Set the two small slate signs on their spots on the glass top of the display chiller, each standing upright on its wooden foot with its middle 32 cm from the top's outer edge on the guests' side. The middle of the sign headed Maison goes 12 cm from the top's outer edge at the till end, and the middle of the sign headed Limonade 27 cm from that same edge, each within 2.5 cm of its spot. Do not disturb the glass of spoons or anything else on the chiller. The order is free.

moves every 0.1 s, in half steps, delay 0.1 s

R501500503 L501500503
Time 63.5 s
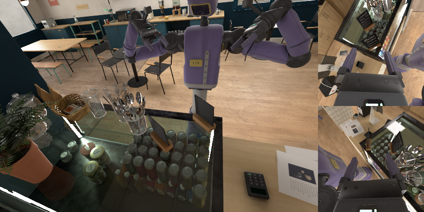C542 R495561409551552432422495438068e451585460 L567564390421553469493543590068e635585399

hold
L501496498504504502500
L497494492508512502500e489506487
L493494483514520503500
L489496474519528503500e474510473
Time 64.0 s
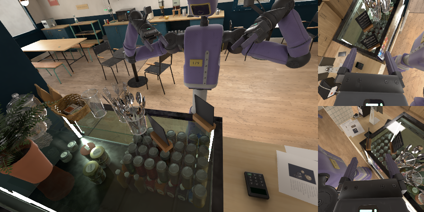C542 R495561409551552432422495438068e451585459 L567563389419553474497540591068e634586397

L482500466522534505500e462514464
L472506458526540507500e453514460
L461516454527544505500e448510457
L450530453526546502500e442502456
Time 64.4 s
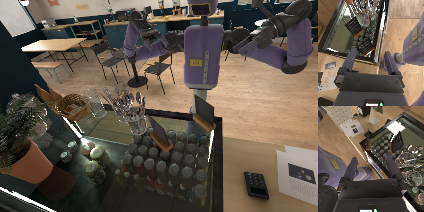C542 R495561409551552432422495438068e451585459 L563564381415552505520524595068e626588390

R502498505 L440544455525546500500e436502459
L433554460524544497500e430496461
L431564468521540495500e428492465
L435570477517534493500e433484469
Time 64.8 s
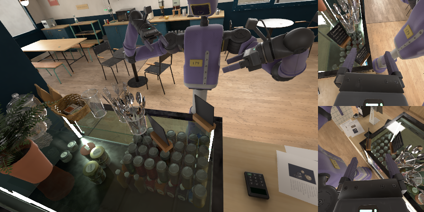C542 R495561409551552432422495438068e451585460 L550573370424547544552505585068e613588381

L443572484512528490500e436482475
L455568487508522489500e438482481
L468560492504518488500e442484485
L479550493500514491500e453484491
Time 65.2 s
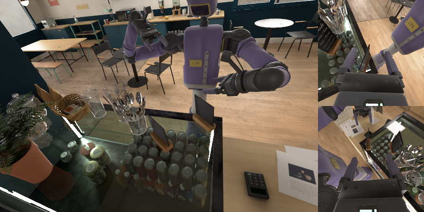C542 R495561409551552432422495438068e451585460 L537588366439546565570492571068e599586376

L489538494499508493500e465484493
L497524496498504495500e475488496
L502510501497502496500
hold
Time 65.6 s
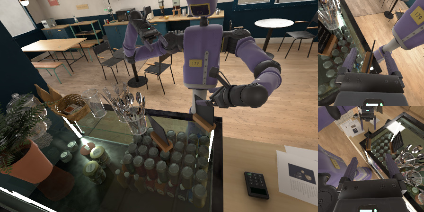C542 R495561409551552432422495438068e451585460 L533597364447549570575488565068e592583375

L503500504
hold
hold
hold
hold
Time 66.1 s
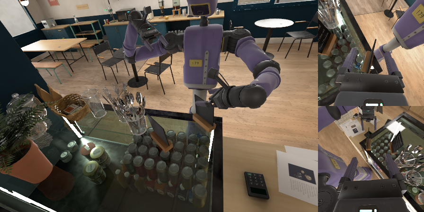C542 R495561409551552432422495438068e451585459 L532598363448550569575488565068e592583375

L508498506
L510498507
hold
hold
hold
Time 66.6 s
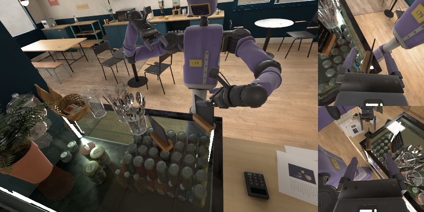C542 R495561409551552432422495438068e451585459 L533598364448550569575488565068e593583375

L503510506500500500476
L507524508500500500471
L510542507
L512554507500500500481
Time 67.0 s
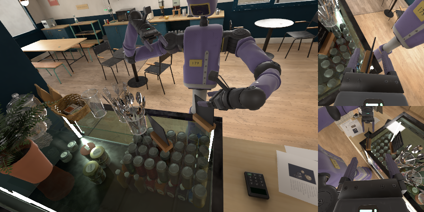C542 R495561409551552432422495438068e451585459 L533601364448550569575487565045e593584375

L510546507
L508530506499502502466
L511516506
L513504505
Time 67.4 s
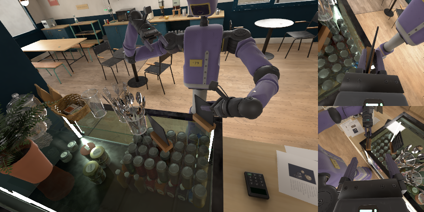C542 R495561409551552432422495438068e451585459 L535610365448549570576488564012e595589376

hold
hold
hold
L504484505
L504468505
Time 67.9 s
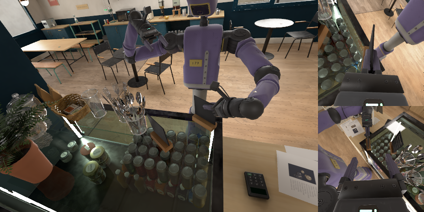C542 R495561409551552432422495438068e451585459 L536611365448550570575488564004e596590377

L505460503
L504462505
L504476505
hold
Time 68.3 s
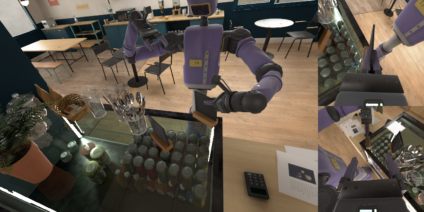C542 R495561409551552432422495438068e451585459 L536604365448550570575488564004e596587376

hold
hold
L501498498500494500500
L499498488500486500500
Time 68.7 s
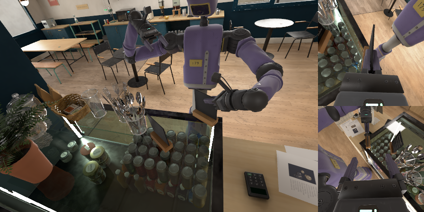C542 R495561409551552432422495438068e451585459 L536603365448550569575488565004e596586376

L496498478500478500500
L492498469500470500500
L491498461500466500500
L491498457500462500500
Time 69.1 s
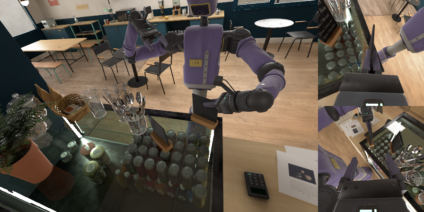C542 R495561409551552432422495438068e451585459 L534603359436550559562488578004e597586376

L489498456500462500500
L490498459500462500500
L491498457500460500500
L491498457500460500500
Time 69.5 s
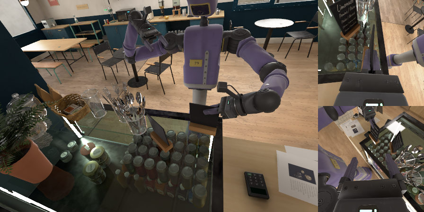C542 R495561409551552432422495438068e451585459 L531603348422550538537488592004e599586377

L491498457499462502500
L489498456499462502500
L488498458500462500500
L487498459500462500500
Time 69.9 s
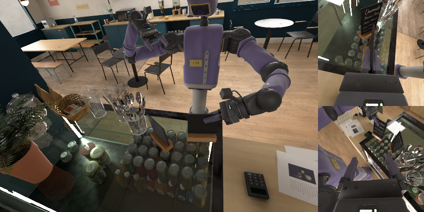C542 R495561409551552432422495438068e451585459 L528603338414550514510488599004e601587377

L485498460500460500500
L482496461500460500500
L482496461500462500500
L481496463500462500500e483484493
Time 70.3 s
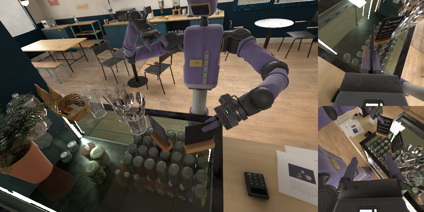C542 R495561409551552432422495438068e451585459 L523603328414550489481488597004e601586377

L480498465499462502500e481482492
L478498464499460502500
L480498465500460500500
L480496465501462498500
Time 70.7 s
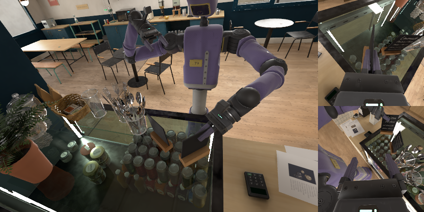C542 R495561409551552432422495438068e451585460 L518603319421550465454488588004e598582376

L480496465500462500500
L481498467500462500500
L482500470500462500500
L484506474499466502500
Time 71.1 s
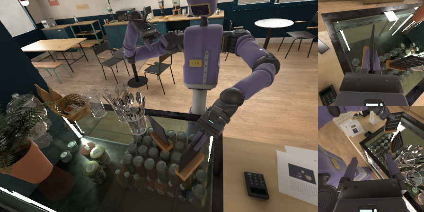C542 R495561409551552432422495438068e451585460 L513603311434550444431488571004e589578374

L492522485499476502500
L498536495500488500500
L504532502
L506520505500498500500
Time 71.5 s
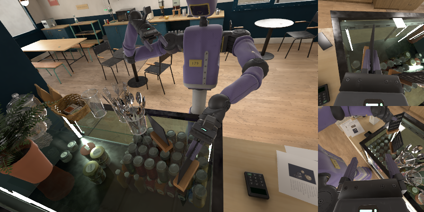C542 R495561409551552432422495438068e451585460 L511609306443550435421488560004e581580375

hold
hold
hold
hold
hold
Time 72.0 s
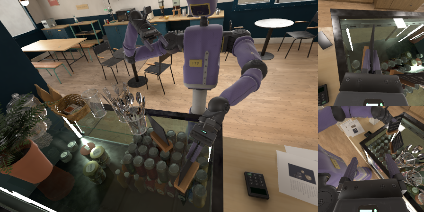C542 R495561409551552432422495438068e451585460 L511611306443550435421488560004e581581375

L503500506500500500526
hold
hold
hold
hold
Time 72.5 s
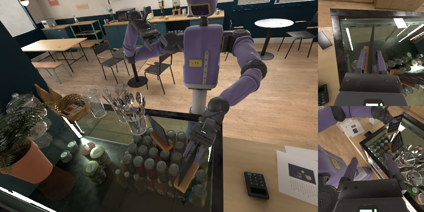C542 R495561409551552432422495438068e451585460 L511611306443550435421488560029e580581375

hold
hold
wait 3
L505498507
hold
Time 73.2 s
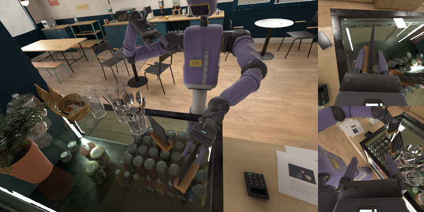C542 R495561409551552432422495438068e451585460 L511611306443550435421488560030e580581375

hold
hold
L511486513500500500515
L518468518500500500518
L527444526500502500500
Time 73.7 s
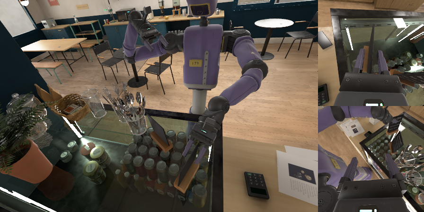C542 R495561409551552432422495438068e451585460 L511610307443550435421488560030e582581375

L529428535500506500511
L512436547499518502500
L489458555499530502503
L471482555499536502500
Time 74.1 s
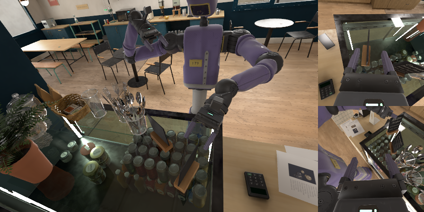C542 R495561409551552432422495438068e451585460 L515597314439549438425488565052e592575374

L462498550499538502503
L461504549499540502500
L462502550499540502503
L464502551499538502500
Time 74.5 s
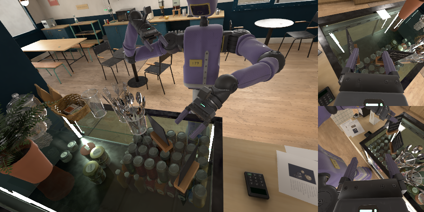C542 R495561409551552432422495438068e451585459 L507595324424548457446488583058e592575374

L467504550499538502504
L469504549499538502500
L471502546499534502503
L480500534499524502500
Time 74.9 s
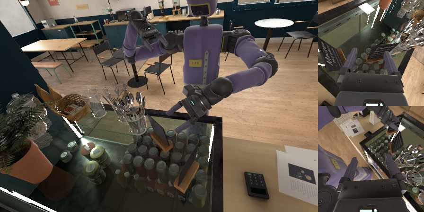C542 R495561409551552432422495438068e451585460 L499596334414548481472488595065e587579374

L488500523499516502500
hold
L503498506
hold
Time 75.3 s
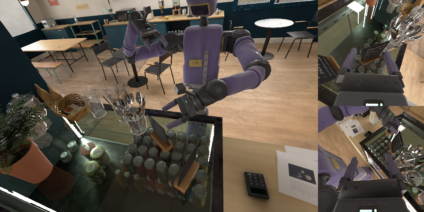C542 R495561409551552432422495438068e451585460 L495597339412547492485488598068e584581375

hold
hold
hold
L504500502
hold
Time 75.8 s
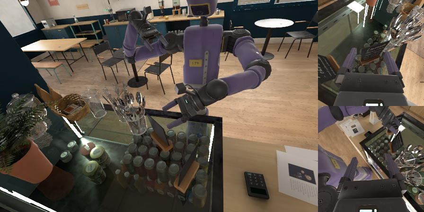C542 R495561409551552432422495438068e451585460 L495597339412547492485488598068e584581375

hold
L505498503
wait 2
L495510504
L486526504
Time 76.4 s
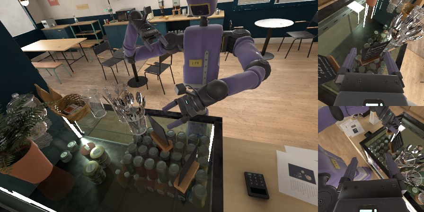C542 R495561409551552432422495438068e451585460 L495597339412547492485488598068e583581375

L477544506
L469556507500500500500
L474548507
L487532507500500500460
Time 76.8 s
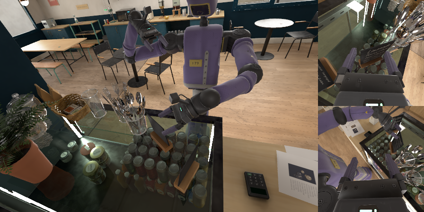C542 R495561409551552432422495438068e451585460 L489606339412547492485488598068e577586376

L513514505
L536502505500500500460
L540498510500500500460
L530498516500500500460
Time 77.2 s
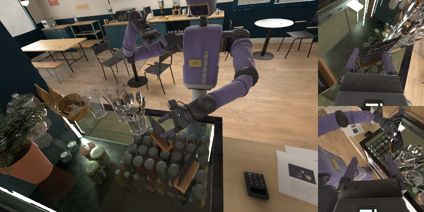C542 R495561409551552432422495438068e451585460 L490611339412547492485488598050e578588377

L520498522
L515498524500500500490
L510498523500500500493
L508498523500500500490
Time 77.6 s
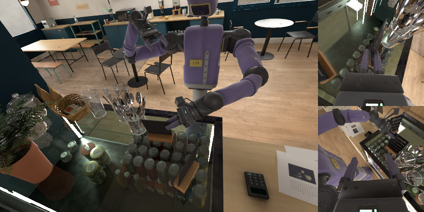C542 R495561409551552432422495438068e451585459 L494611343412547492485488598010e585588376

L508498515
L508498506
hold
hold
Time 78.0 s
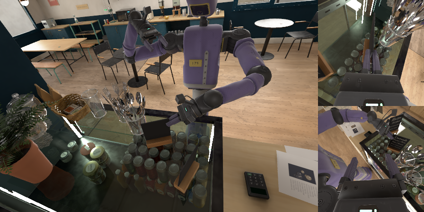C542 R495561409551552432422495438068e451585460 L495611345412547492485488598004e587588376

hold
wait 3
L504496505
hold
hold
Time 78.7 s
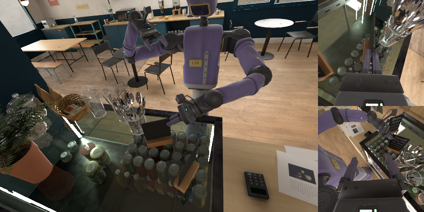C542 R495561409551552432422495438068e451585460 L495611345412547492485487598004e587588376

L504482505
L504466505
L504460505
L504462505499500502500
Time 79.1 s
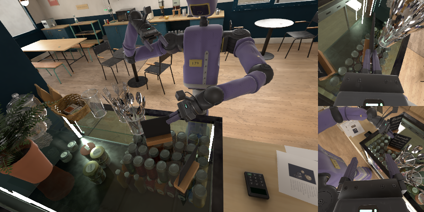C542 R495561409551552432422495438068e451585460 L495606346412547492485488598004e588586375

L503476504
hold
hold
hold
L503498499499496502500
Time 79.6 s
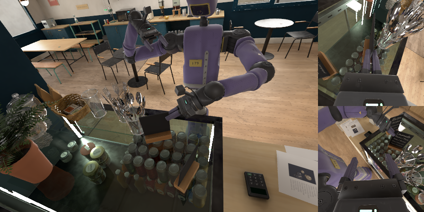C542 R495561409551552432422495438068e451585460 L495603346412547492485488598004e588584375

L499496493499490502500
L492496485500482500500
L487498477500474500500
L483498473500468500500e467474498
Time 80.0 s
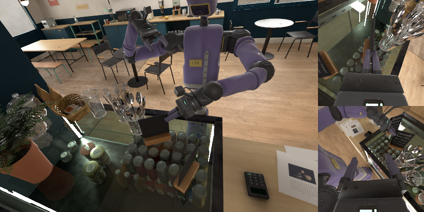C542 R495561409551552432422495438068e451585460 L494603343413547486477488597004e586582375

L482498470500466500500e462474500
L482498470499464502500e458482503
L484496471499464502500e456494506
L485496469499464502500e448500509
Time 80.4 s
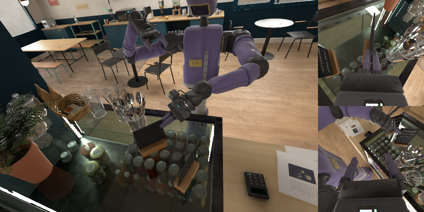C542 R495561409551552432422495438068e451585460 L489603336419547464454488588004e580577375

L486498470501464503500e446508512
L487506473502466501500
L490516477500472500500
L496526486499482502500
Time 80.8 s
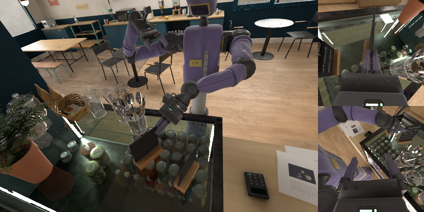C542 R495561409551552432422495438068e451585460 L484603328431547444433488573004e569578377

L502532496
L507526504500496500500
L508516506
L506506505
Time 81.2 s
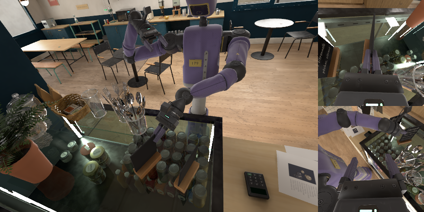C542 R495561409551552432422495438068e451585460 L483610326436547439427488567004e565582379

hold
hold
L504498505500500500526
hold
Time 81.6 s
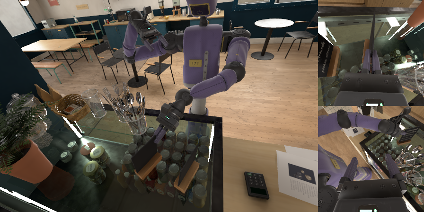C542 R495561409551552432422495438068e451585460 L483611326437547438426488566004e564583380

hold
hold
hold
hold
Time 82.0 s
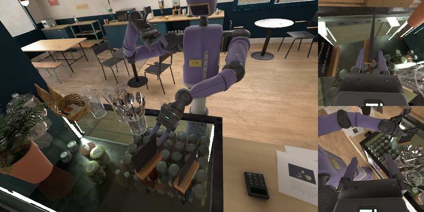C542 R495561409551552432422495438068e451585460 L483611326437547438426488566029e564583380

L508496506500500500515
L511488510
L518474514
L529454522
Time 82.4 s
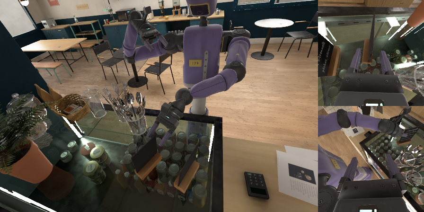C542 R495561409551552432422495438068e451585460 L483610326437547438426488566045e565582379

L539438529
L550430542
L556432552e560462484
L556444557e556464493
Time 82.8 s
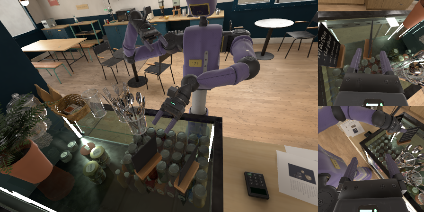C542 R495561409551552432422495438068e451585460 L491598332437547438426488566045e576577375

L553458555
L538472543
L524482526
L514490512
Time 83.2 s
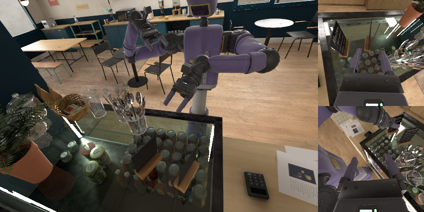C542 R495561409551552432422495438068e451585460 L501588343437547438426488567045e587571374

hold
hold
hold
L504500505
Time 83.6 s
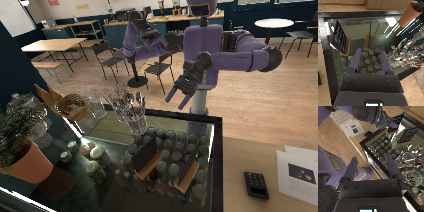C542 R495561409551552432422495438068e451585460 L502587344437547438426488566045e589570374

hold
hold
hold
hold
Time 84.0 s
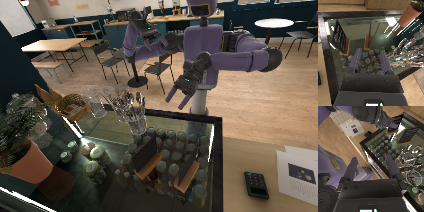C542 R495561409551552432422495438068e451585460 L502587344437547438426488566045e589570374

hold
hold
hold
hold
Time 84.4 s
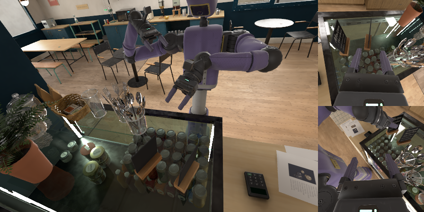C542 R495561409551552432422495438068e451585460 L502587344437547438426488566045e589570374

hold
hold
hold
hold
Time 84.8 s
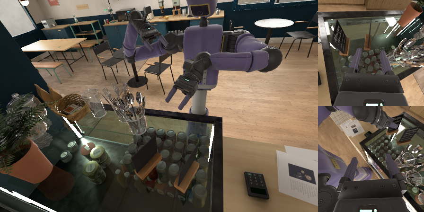C542 R495561409551552432422495438068e451585460 L502587344437547438426488566045e589570374

done
